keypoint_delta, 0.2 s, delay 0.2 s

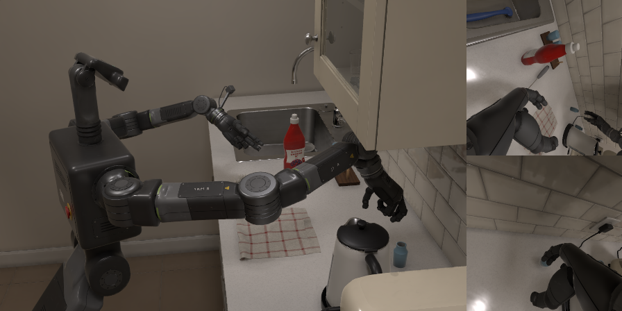R 362 818 1277, -14 96 25, 89 24 -40, 64, tips 15 7 124, 23 86 126, 6 86 125, -10 40 66, -22 39 59. L 29 775 1677, 46 0 -89, -57 -77 -30, 64, tips 15 -7 124, 24 -86 126, 6 -87 126, -10 -41 66, -21 -39 59. Base. Camera 1875, -2 45 90, 100 4 0

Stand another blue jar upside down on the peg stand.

R533522488534530443530493442t500500500i500500500m500500500r500500500l500500500 L500500500497497499502504502t500500500i500500500m500500500r500500500l500500499 B500500500
